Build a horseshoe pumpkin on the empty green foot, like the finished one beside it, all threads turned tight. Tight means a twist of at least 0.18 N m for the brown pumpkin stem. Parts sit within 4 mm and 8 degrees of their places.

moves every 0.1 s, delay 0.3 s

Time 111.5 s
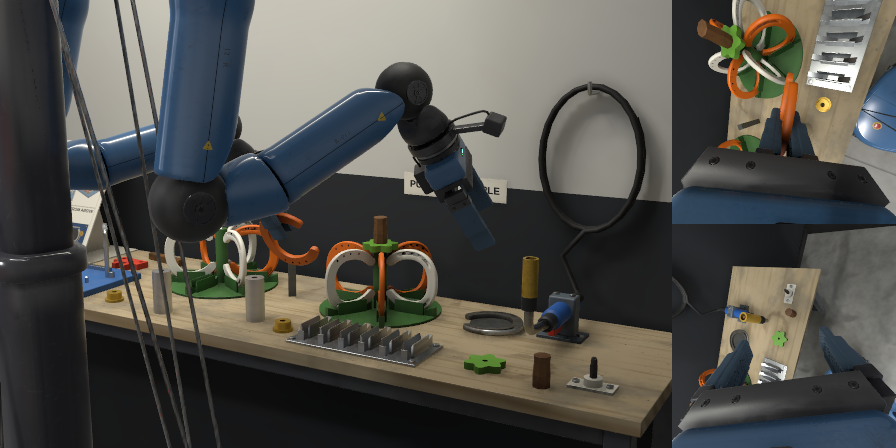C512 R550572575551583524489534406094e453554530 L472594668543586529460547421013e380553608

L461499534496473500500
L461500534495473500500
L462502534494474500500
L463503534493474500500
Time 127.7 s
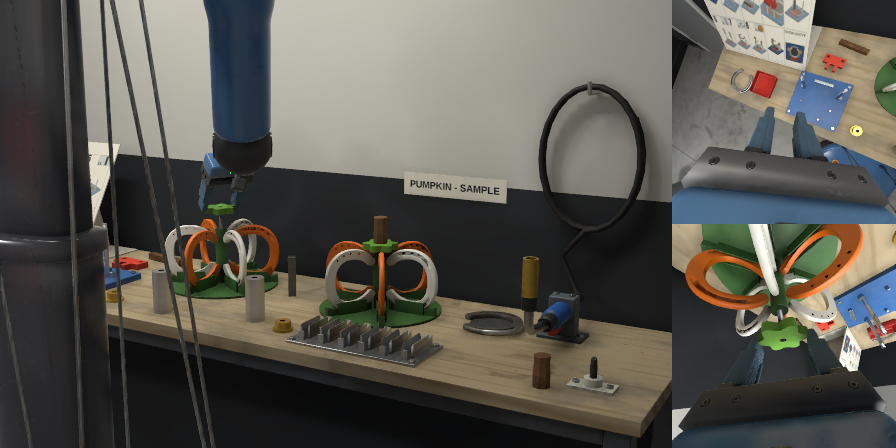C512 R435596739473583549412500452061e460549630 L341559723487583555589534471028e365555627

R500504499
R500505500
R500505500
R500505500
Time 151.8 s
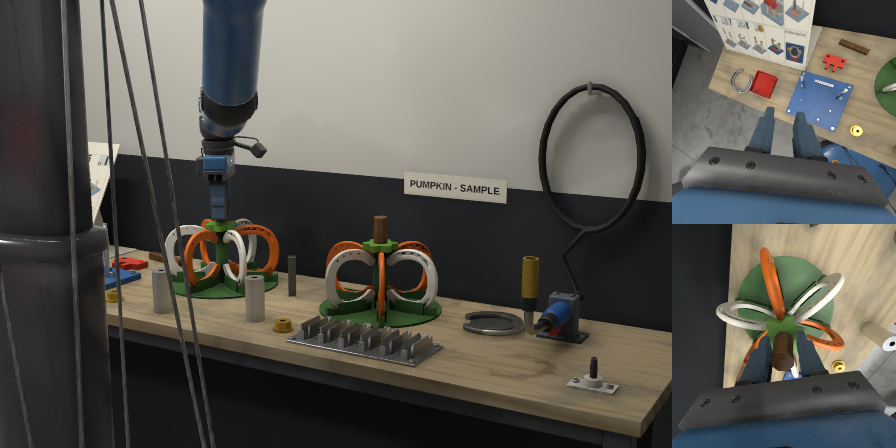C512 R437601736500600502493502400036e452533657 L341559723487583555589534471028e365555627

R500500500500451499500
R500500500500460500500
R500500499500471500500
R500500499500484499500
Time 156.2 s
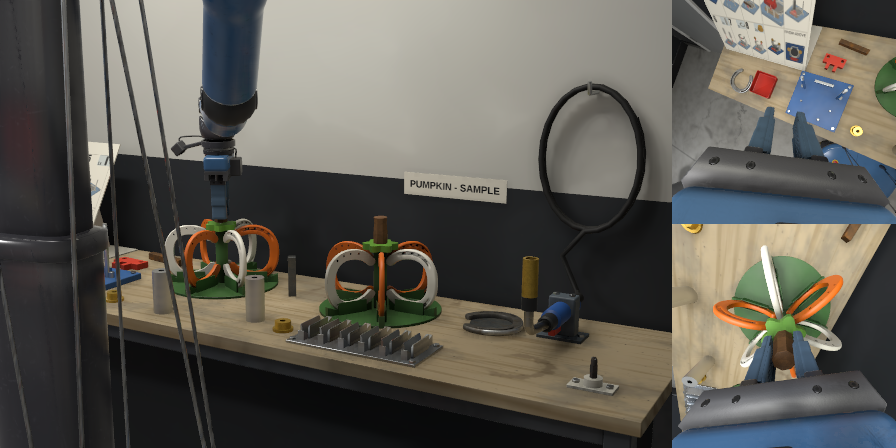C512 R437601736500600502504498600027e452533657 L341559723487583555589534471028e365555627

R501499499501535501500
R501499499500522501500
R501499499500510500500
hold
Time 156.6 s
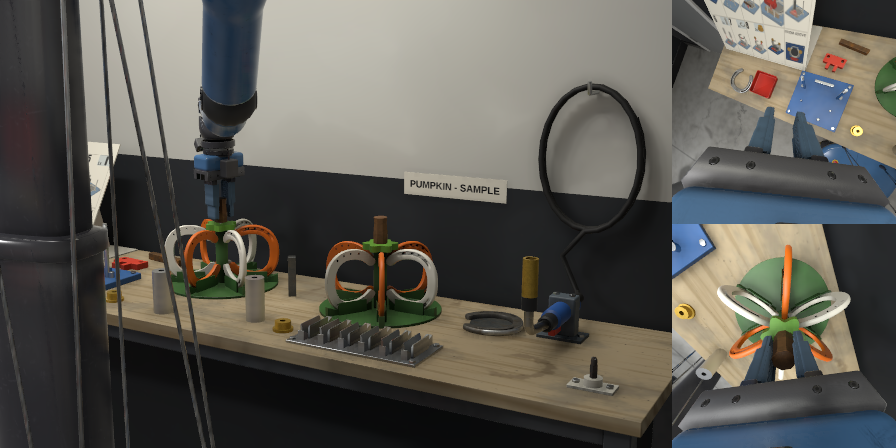C512 R437601736500600502578498563027e452533657 L341559723487583555589534471028e365555627

hold
R501499499500500500510
R501499499500500500509
hold
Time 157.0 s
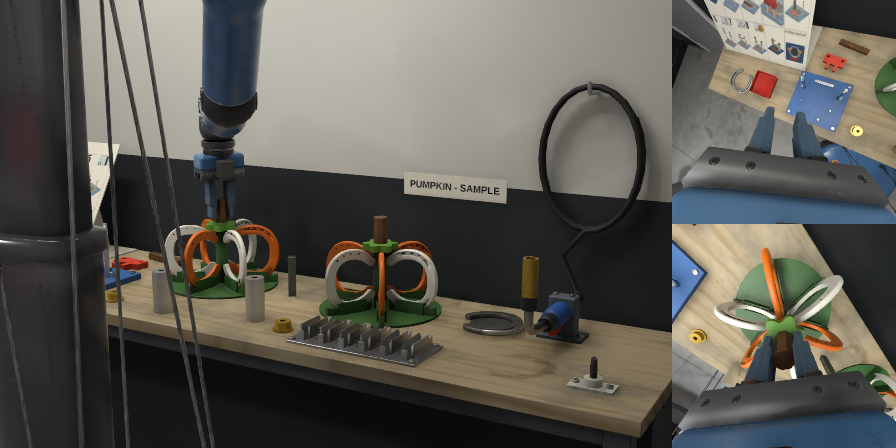C512 R437601736500600503589499546027e452533656 L341559723487583555589534471028e365555627

R500500500500499500500
R500500500500497500500
R499499500500489500500
R500500500500478499500
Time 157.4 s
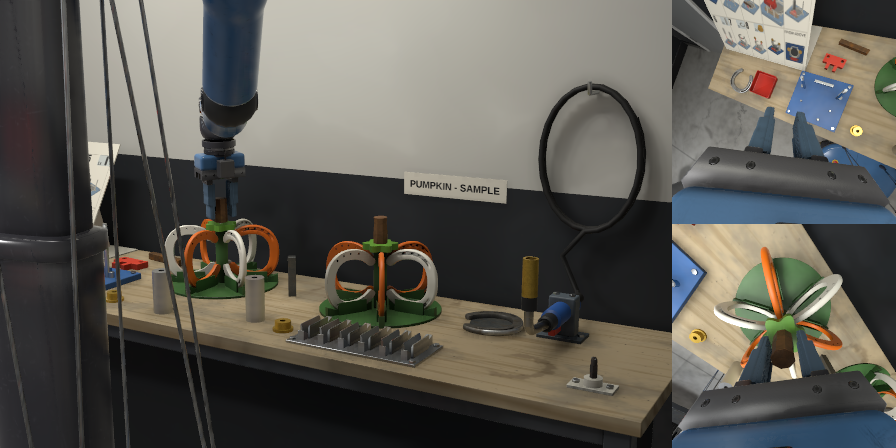C512 R437601736500600503589499545036e452533656 L341559723487583555589534471028e365555627

R500500500500464499500
R500500500500454499500
R500499500500450499500
R500499499500449499500
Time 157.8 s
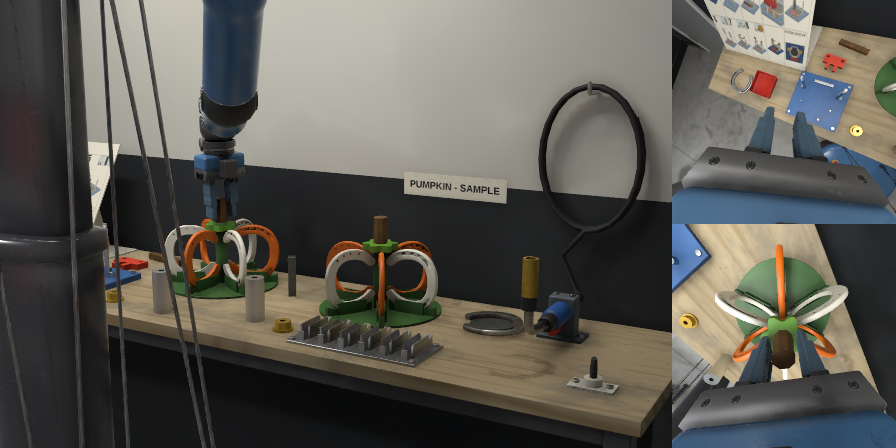C512 R437601736500600502575498566036e452533656 L341559723487583555589534471028e365555627

R500500500500449499500
R500500500500449498500
R500499500500449498500
R500500499500449499500
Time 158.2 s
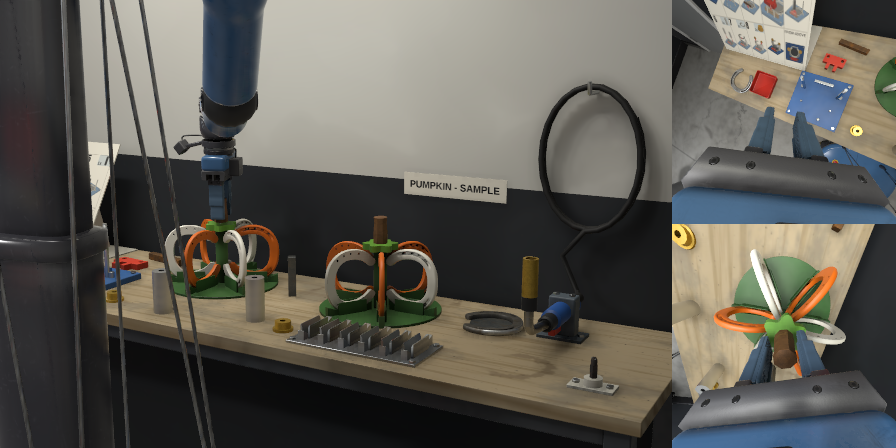C512 R437601736500600502508498600036e452533656 L341559723487583555589534471028e365555627

R500500500500449499500
R500500500500449499500
R500499500500449499500
R500500500500449498500
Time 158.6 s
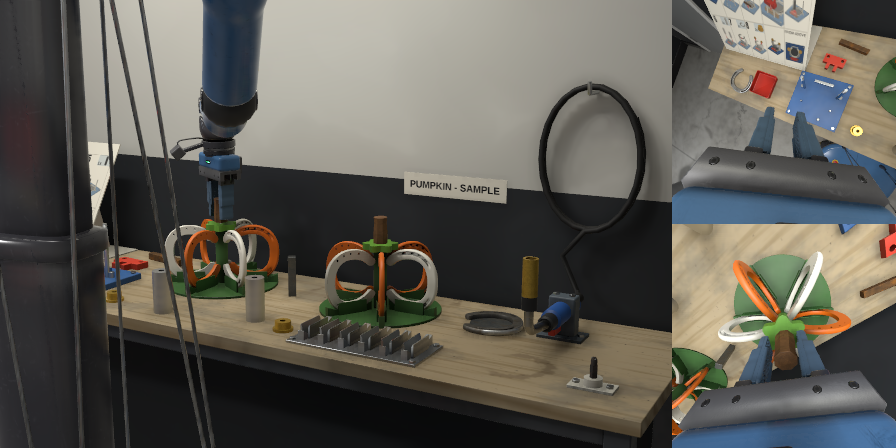C512 R437601736500600503435498576036e452533656 L341559723487583555589534471028e365555627

R500500500500449498500
R500499500500449499500
R500499500500449499500
R500500499500449498500
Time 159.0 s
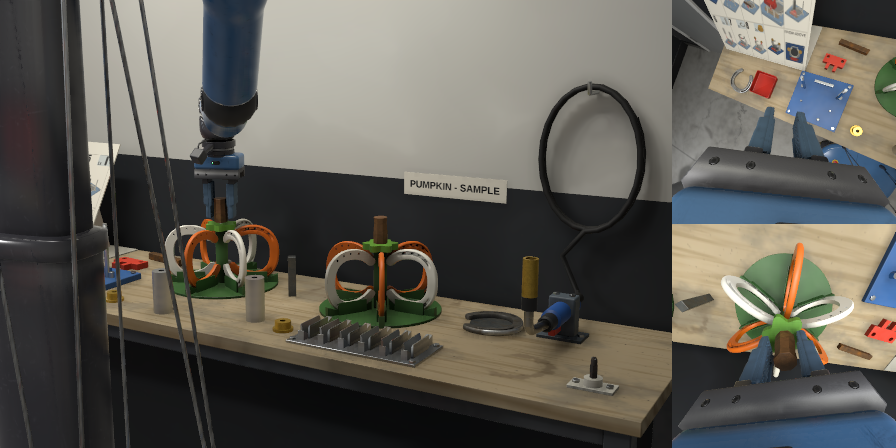C512 R437601736500600503400500508036e452533656 L341559723487583555589534471028e365555627

R500500499500449498500
R500500500500449499500
R500500500500449499500
R500500500500449498500
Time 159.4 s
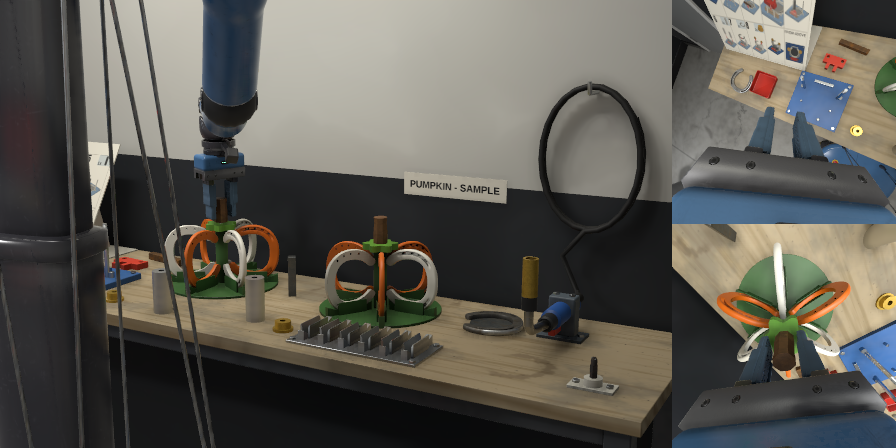C512 R437601736500600503418502443036e452533656 L341559723487583555589534471028e365555627

R500500500500449498500
R500499500500449499500
R500499500500449499500
R500500499500449499500
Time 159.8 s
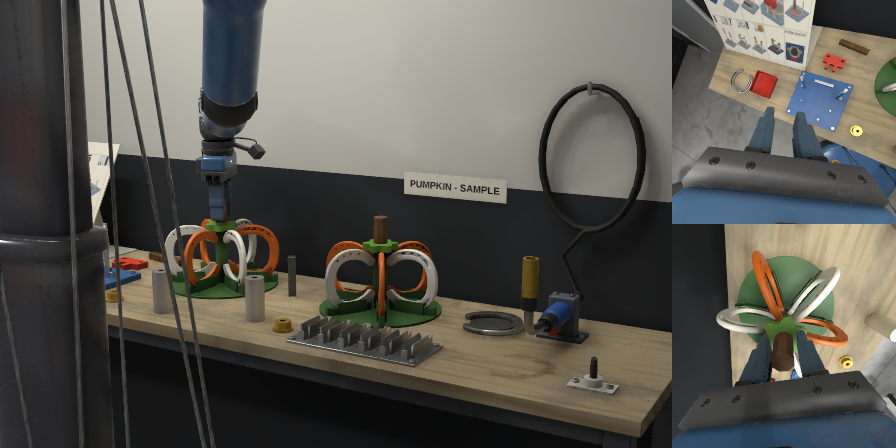C512 R437601736500600503492503400036e452533656 L341559723487583555589534471028e365555627

R500500499500449498500
R500500500500451498500
R500499500500460499500
R500499500500471500500
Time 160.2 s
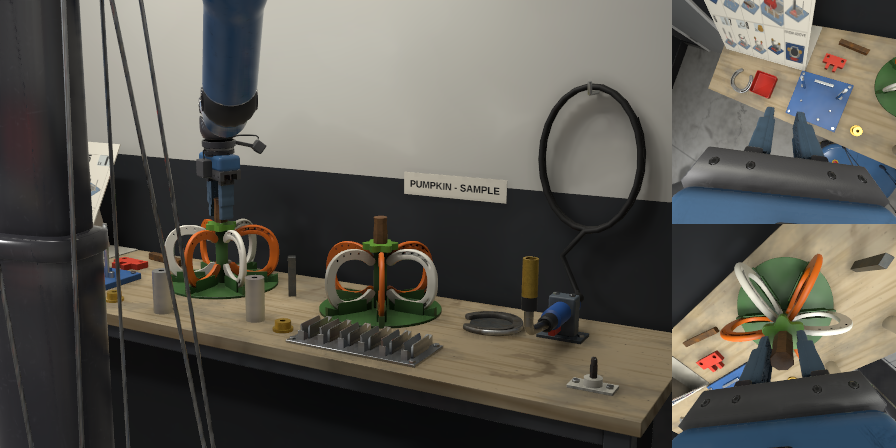C512 R437601736500600502565502424036e452533656 L341559723487583555589534471028e365555627

R500500500500484500500
hold
hold
hold
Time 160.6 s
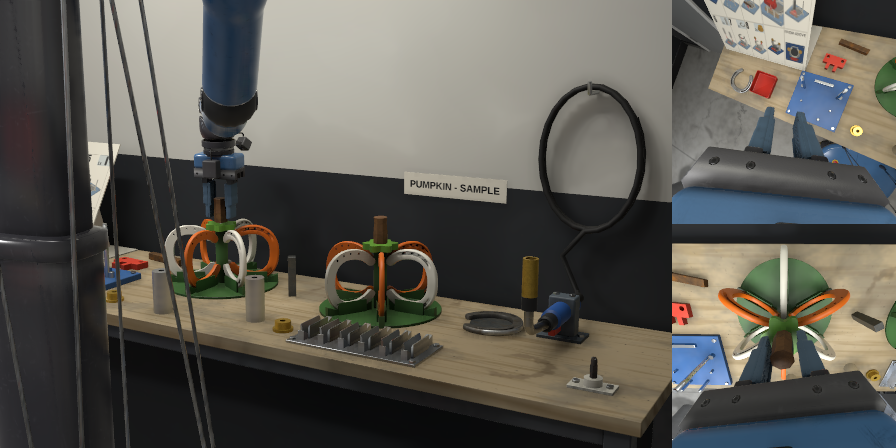C512 R437601736500600502595501468036e452533656 L341559723487583555589534471028e365555627

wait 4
R499500500500500500488
hold
hold
hold
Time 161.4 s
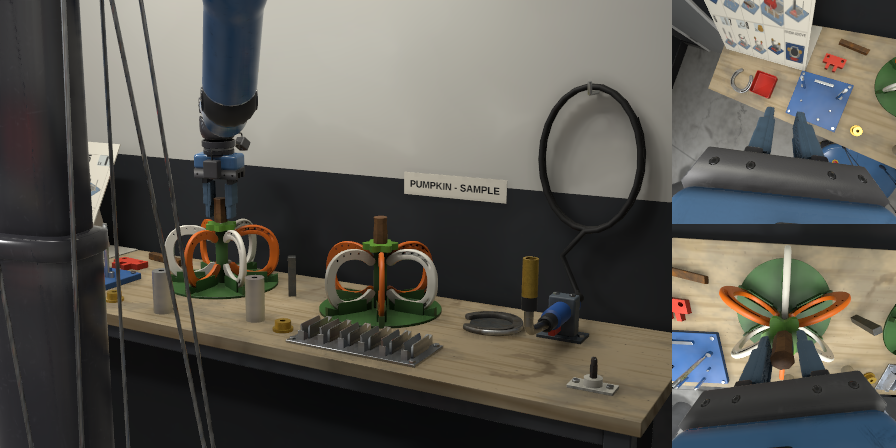C512 R437601736500600503595501470036e452533656 L341559723487583555589534471028e365555627

hold
hold
R500499500500506500500
R500499500500516500496
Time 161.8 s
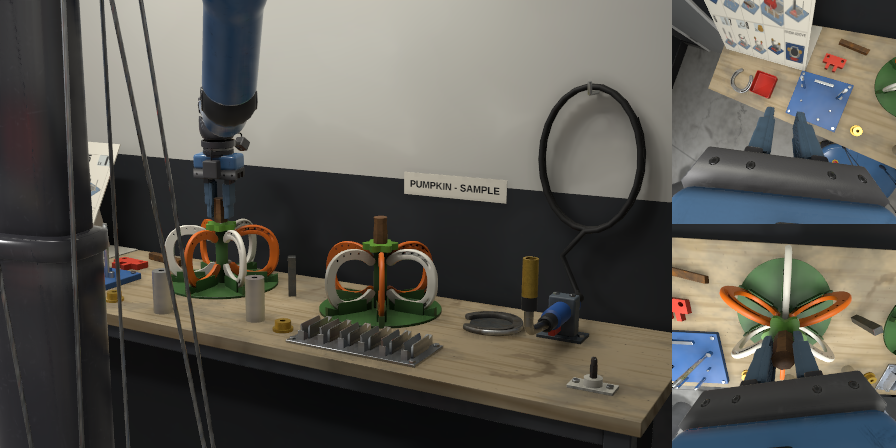C512 R437601736500600503595501470027e452533657 L341559723487583555589534471028e365555627

R500499500500529501500
R500499500500542501500
R500499500500549501500
R500499500500550502500
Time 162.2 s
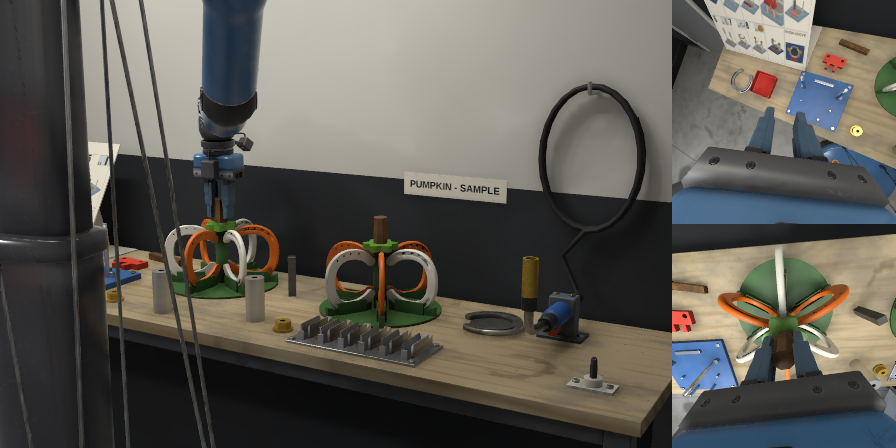C512 R436601736500600503589501454027e452533657 L341559723487583555589534471028e365555627

R501500500501551502500
R501500500501551502500
R501500500501551501500
R501500500501551501500
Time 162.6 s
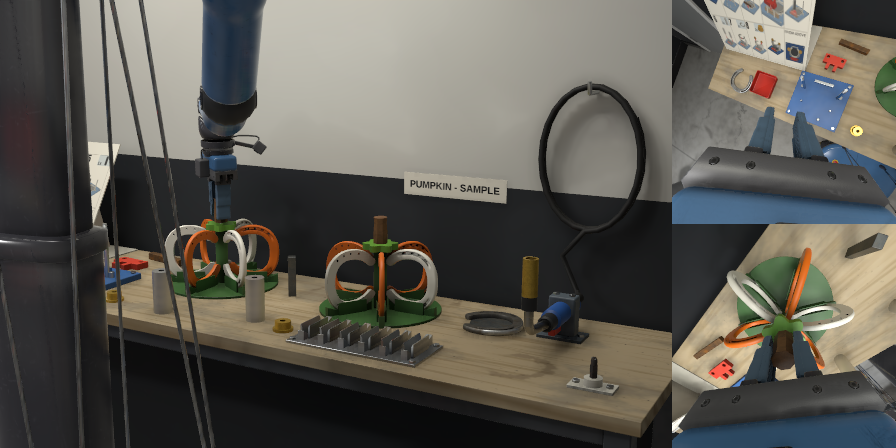C512 R436601736500600502544501410027e451532657 L341559723487583555589534471028e365555627

R501500500501551501500
R500500499501552502500
R500500499501551502500
R501500499500551501500
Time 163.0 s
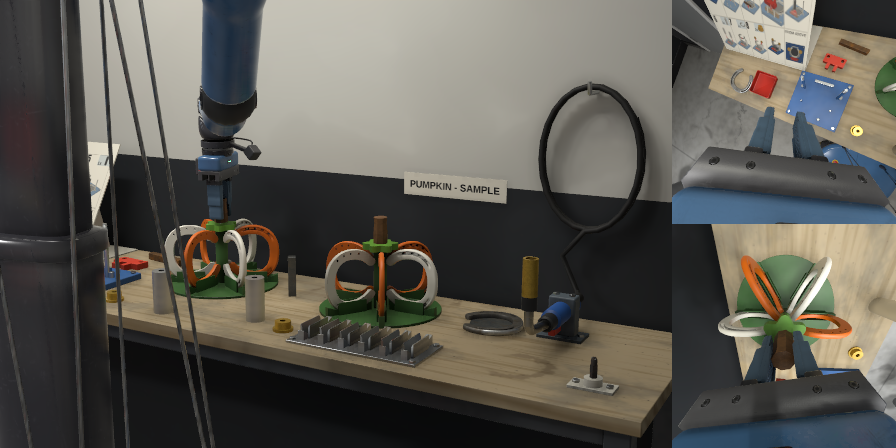C512 R436601736500600502467502406027e452532657 L341559723487583555589534471028e365555627

R501500499500551501500
R500500499500551501500
R500500499500551502500
R500500499500551502500
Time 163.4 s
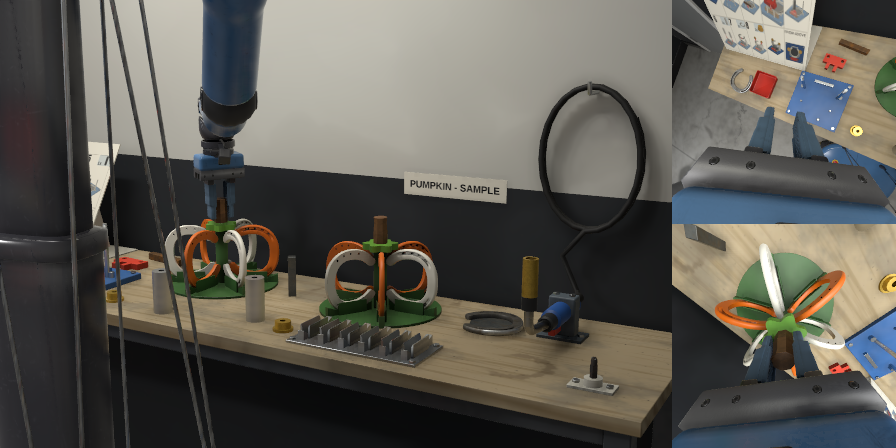C512 R437601736500600503406501466027e452533657 L341559723487583555589534471028e365555627

R500500499500551502500
R500499499500551502500
R500499499500551502500
R500499499500551502500
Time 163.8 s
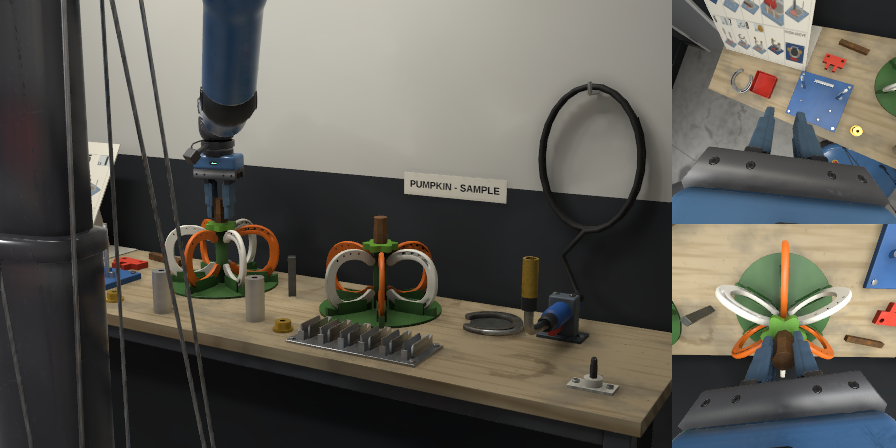C512 R437601736501600503409500542027e452533657 L341559723487583555589534471028e365555627

R500499499501551502500
R500499500501551502500
R500500500501551502500
R500500500501551502500
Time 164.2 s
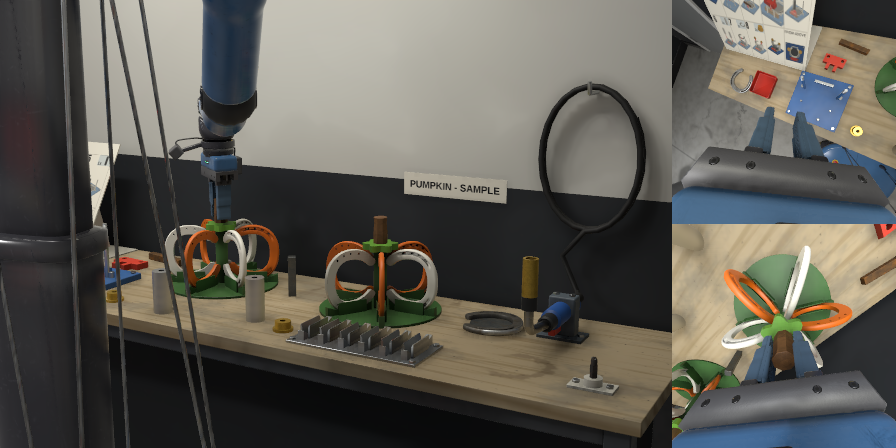C512 R437601736501600502465499594027e451532657 L341559723487583555589534471028e365555627

R500500500501551501500
R500500500501551501500
R500500500501545501500
R500500500500535501500
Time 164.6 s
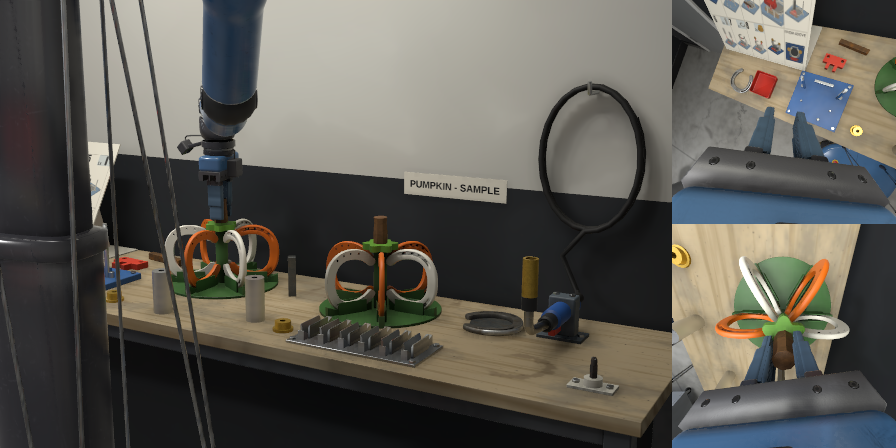C512 R437601736500600502542498591027e452532657 L341559723487583555589534471028e365555627

R500499500500522501500
R500499500500510500500
hold
hold
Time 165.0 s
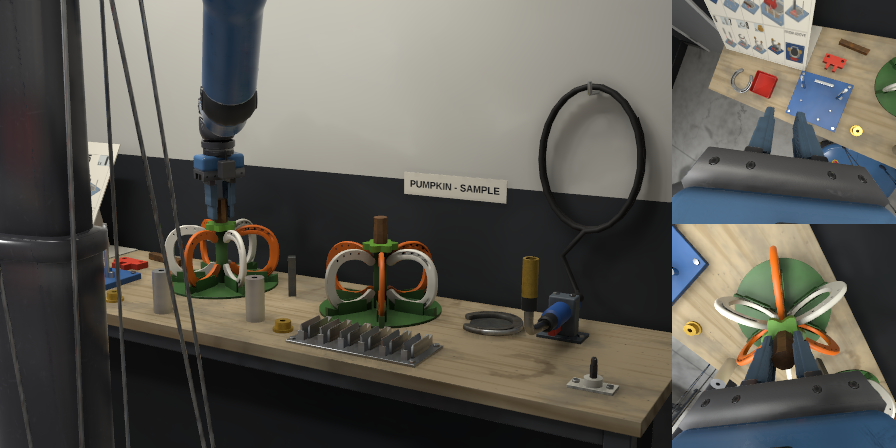C512 R437601736500600502586499551027e452532657 L341559723487583555589534471028e365555627

R500499500500499500510
R500499500500499500509
hold
hold
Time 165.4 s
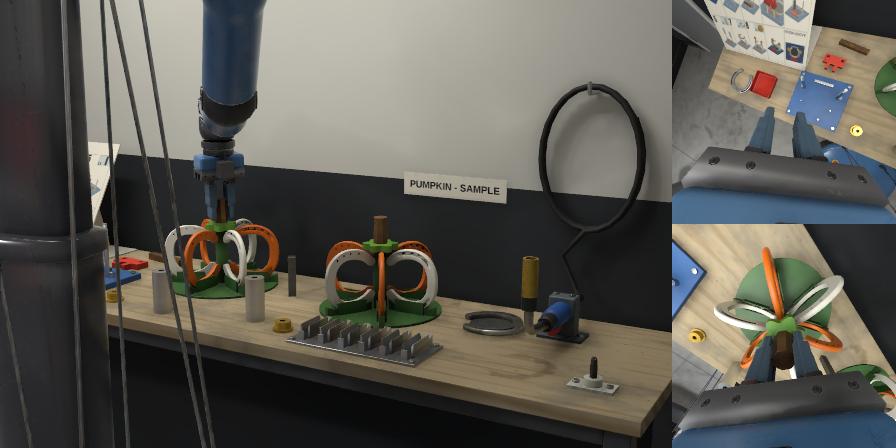C512 R437601736500600502589499546027e452532657 L341559723487583555589534471028e365555627

hold
hold
R500500499500499500500
R500500499500490500500
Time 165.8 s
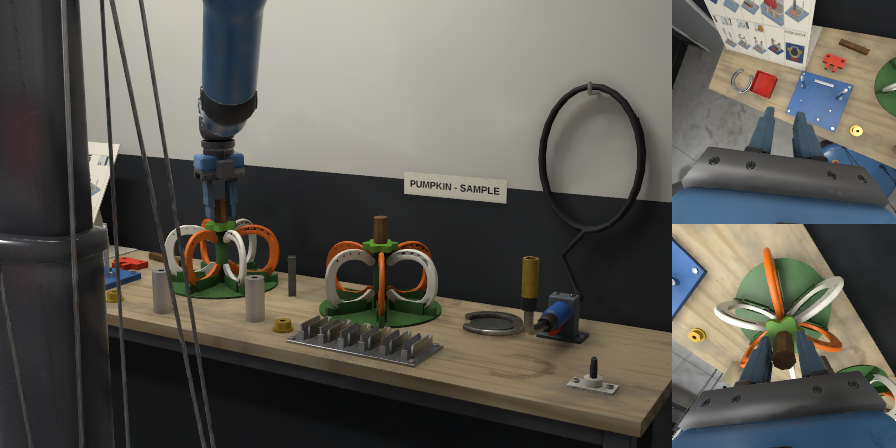C512 R437601736500600502588499547036e452532657 L341559723487583555589534471028e365555627

R500500500500477500500
R500500500500464499500
R500500500500454499500
R500500500500450499500
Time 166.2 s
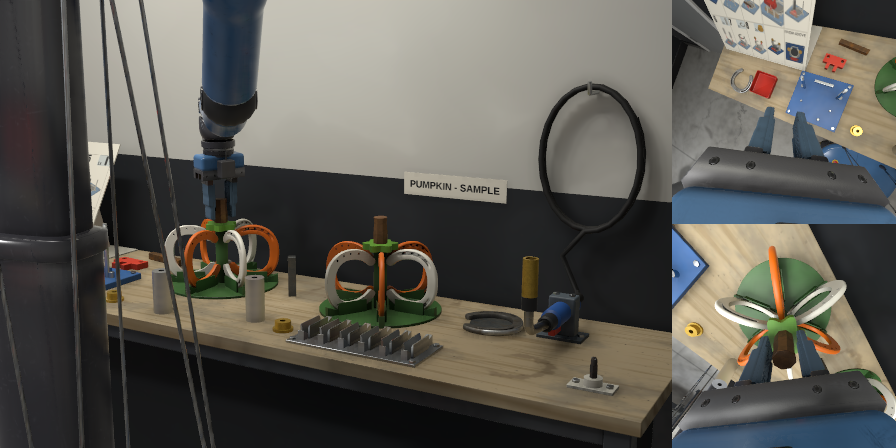C512 R437601736500600502582499557036e452533657 L341559723487583555589534471028e365555627

R500500500500449499500
R500500499500449498500
R500499500500449498500
R500500500500449499500
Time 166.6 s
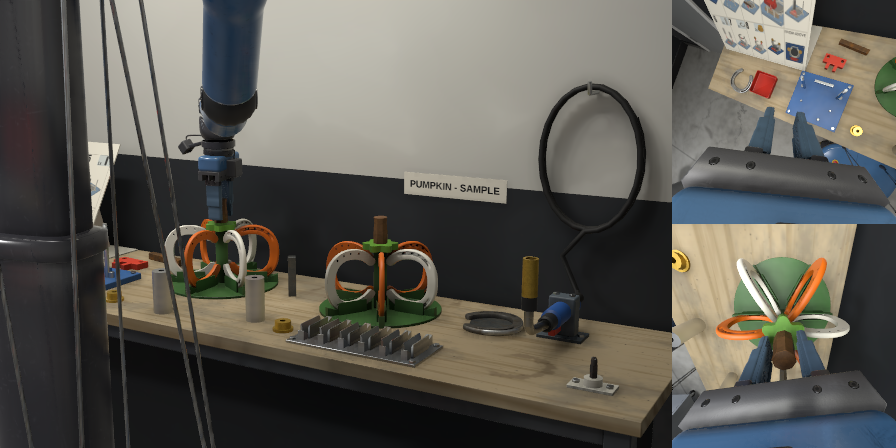C512 R437601736500600502526498596036e452532657 L341559723487583555589534471028e365555627

R500500500500449499500
R500500499500449499500
R500499500500449499500
R500500500500449499500
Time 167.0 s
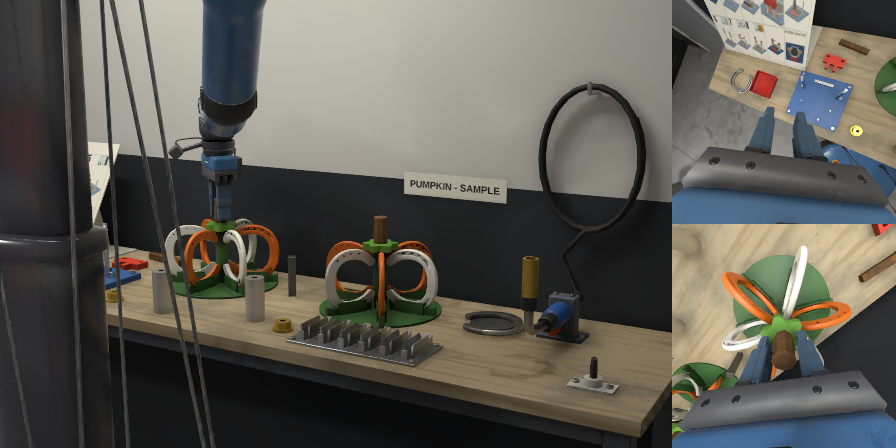C512 R437601736500600503450498587036e452532657 L341559723487583555589534471028e365555627

R500500500500449498500
R500500499500449498500
R500499499500449499500
R500499500500449499500
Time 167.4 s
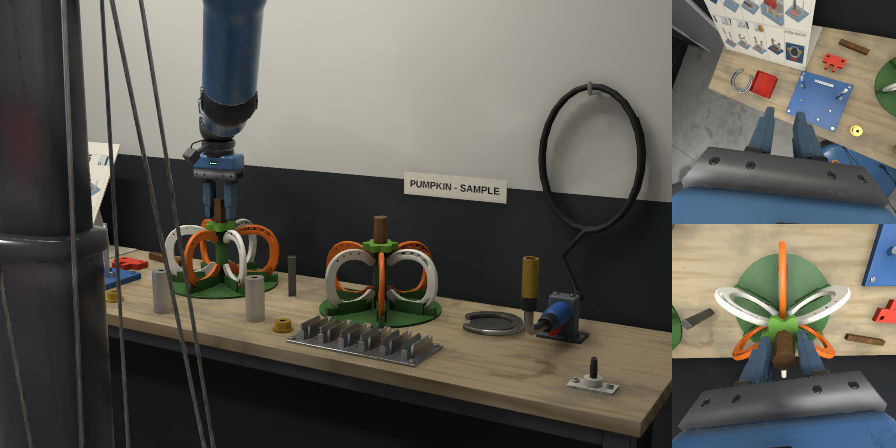C512 R437601736500600503407499536036e452533657 L341559723487583555589534471028e365555627

R500500500500449498500
R500500500500449498500
R500500500500449499500
R500499500500449499500
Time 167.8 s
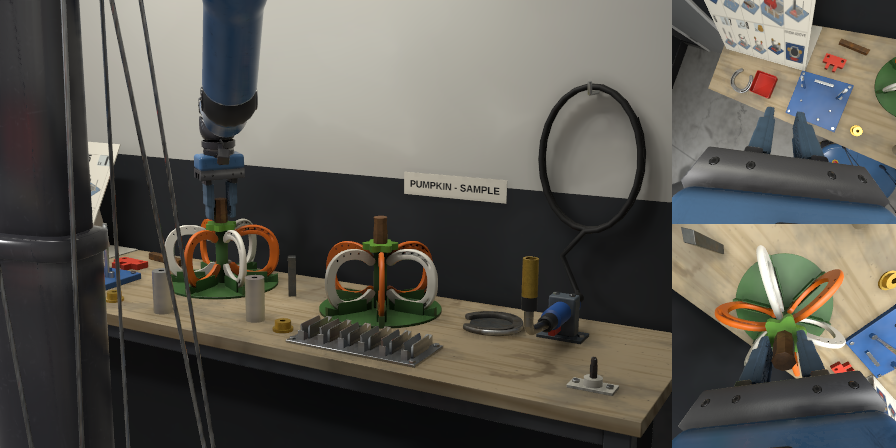C512 R437601736500600503413501450036e452533657 L341559723487583555589534471028e365555627

R500499500500449498500
R500500500500449498500
R500500500500449499500
R500500500500449499500
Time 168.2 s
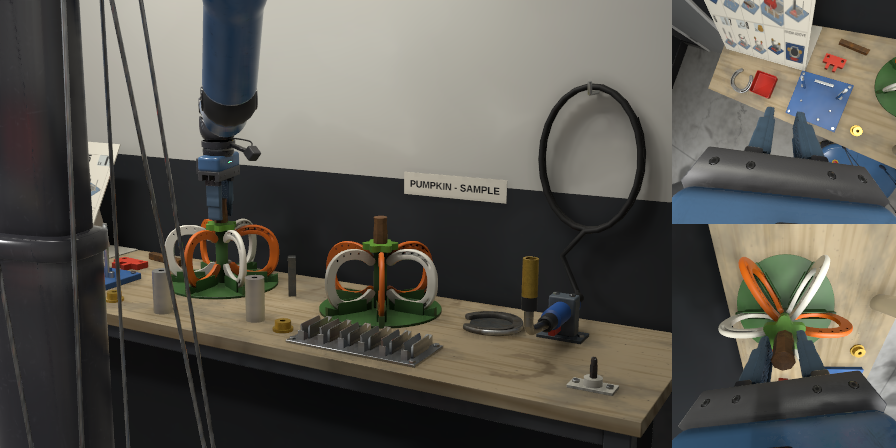C512 R437601736500600503473503404036e452533657 L341559723487583555589534471028e365555627

R500500499500449499500
R500500499500449498500
R500500500500451498500
R500499500500460499500
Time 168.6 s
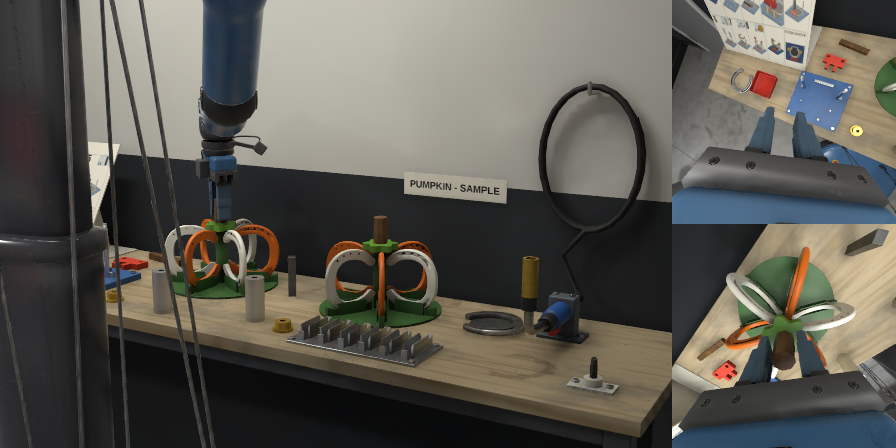C512 R437601736500600503549502413036e452533657 L341559723487583555589534471028e365555627

R500499500500471500500
R500500500500484500500
hold
hold
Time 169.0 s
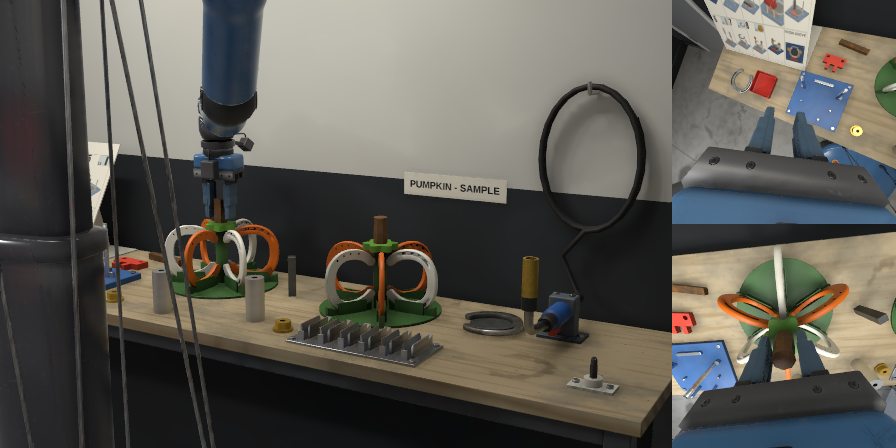C512 R437601736500600503591501457036e452533657 L341559723487583555589534471028e365555627

R500500500500501500488
hold
R500499499500500500500
hold
R500500500
hold
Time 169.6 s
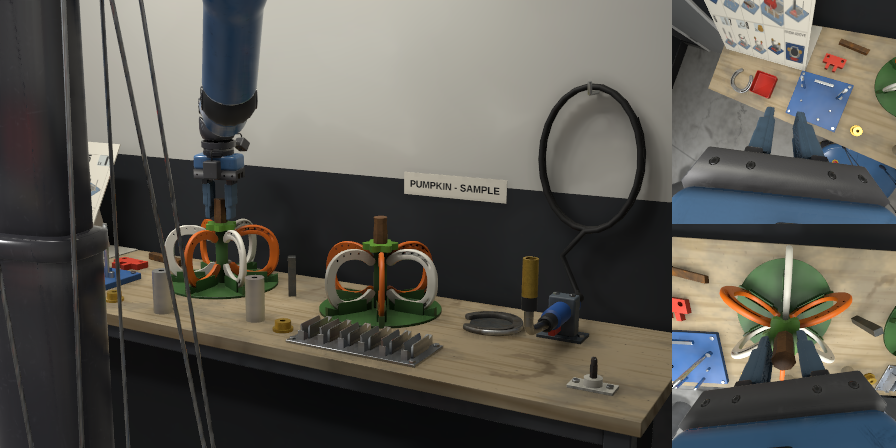C512 R437601736500600503595501470036e452532657 L341559723487583555589534471028e365555627

R500500500500502500500
R500500500500511500496
R500500500500522500500
R500500500500535501500
